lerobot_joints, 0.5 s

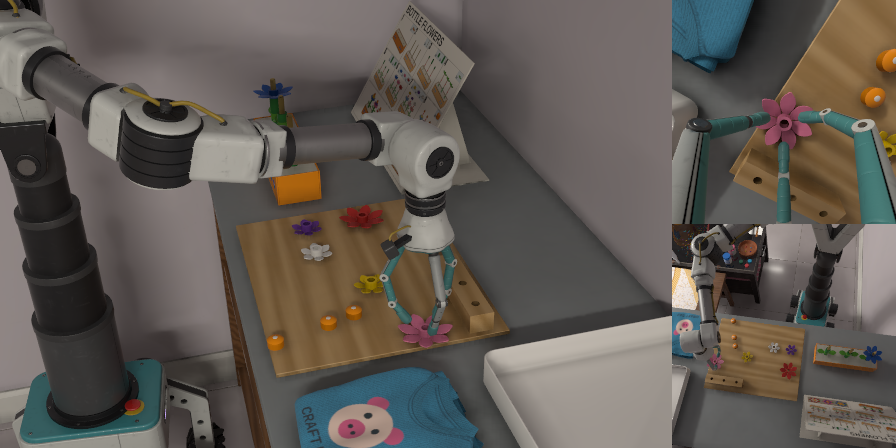R joints 71 50 -84 73 80 -78 -75, 644 -433 840, 0 0 -100, -16 99 0, 42, tips 0 -27 200, 24 14 200, -24 13 199. Torso joints 410. Base. Camera 401 -1555 1709, 8 85 -52, 99 -13 -5
{"j1.pos": 71.4, "j2.pos": 49.9, "j3.pos": -83.7, "j4.pos": 73.1, "j5.pos": 80.0, "j6.pos": -78.1, "j7.pos": -75.4, "grip.pos": 24, "thumb_x.pos": 0.0, "thumb_y.pos": -26.9, "thumb_z.pos": 199.6, "index_x.pos": 24.0, "index_y.pos": 14.0, "index_z.pos": 199.9, "middle_x.pos": -23.6, "middle_y.pos": 13.4, "middle_z.pos": 199.5, "t1.pos": 409.8, "forward.pos": 0.0, "left.pos": 0.0, "turn_left.pos": 0.0}

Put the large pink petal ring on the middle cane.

{"j1.pos": 70.0, "j2.pos": 49.1, "j3.pos": -83.8, "j4.pos": 71.8, "j5.pos": 79.5, "j6.pos": -76.5, "j7.pos": -75.8, "grip.pos": 10, "thumb_x.pos": 0.0, "thumb_y.pos": -16.6, "thumb_z.pos": 198.7, "index_x.pos": 12.7, "index_y.pos": 7.1, "index_z.pos": 198.0, "middle_x.pos": -13.8, "middle_y.pos": 7.7, "middle_z.pos": 198.6, "t1.pos": 409.8, "forward.pos": 0.0, "left.pos": -0.2, "turn_left.pos": 0.0}
